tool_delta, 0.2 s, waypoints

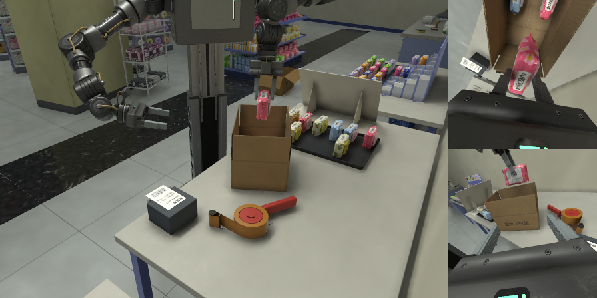R -205 447 995, 97 21 8, 8 0 -100, 99. L 141 379 1034, -4 95 -30, 99 -1 -14, 44. Base. Camera 1494, 0 49 87, 100 0 0

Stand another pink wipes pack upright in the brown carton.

R502500501 L501495507500500500490 B499500500
